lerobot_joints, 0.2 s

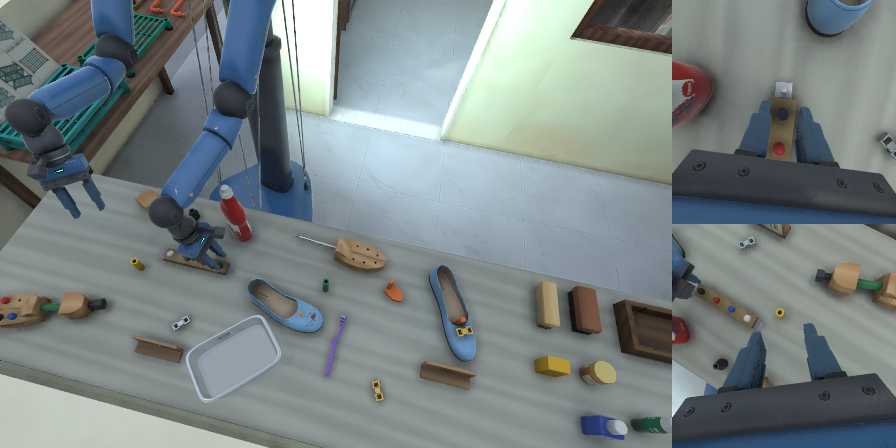R joints -15 29 79 17 -83 145, 655 7 234, 31 39 -87, 78 -62 0, 45. L joints -1 29 51 -19 -83 -79, 585 280 62, -4 32 -95, 99 13 0, 30. Torso joints 842. Base. Camera 836 719 980, -48 -18 -86, -42 91 5
{"right_j1.pos": -15.1, "right_j2.pos": 29.3, "right_j3.pos": 78.5, "right_j4.pos": 17.2, "right_j5.pos": -83.3, "right_j6.pos": 145.1, "right_grip.pos": 48, "left_j1.pos": -0.7, "left_j2.pos": 28.8, "left_j3.pos": 51.3, "left_j4.pos": -18.7, "left_j5.pos": -83.1, "left_j6.pos": -79.0, "left_grip.pos": 32, "t1.pos": 842.2, "forward.pos": 0.0, "left.pos": 0.0, "turn_left.pos": 0.0}

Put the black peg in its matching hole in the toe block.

{"right_j1.pos": -15.1, "right_j2.pos": 29.3, "right_j3.pos": 78.5, "right_j4.pos": 17.2, "right_j5.pos": -83.3, "right_j6.pos": 145.1, "right_grip.pos": 48, "left_j1.pos": -0.5, "left_j2.pos": 30.0, "left_j3.pos": 46.6, "left_j4.pos": -18.4, "left_j5.pos": -79.8, "left_j6.pos": -78.2, "left_grip.pos": 32, "t1.pos": 842.2, "forward.pos": 0.0, "left.pos": -0.1, "turn_left.pos": 0.0}
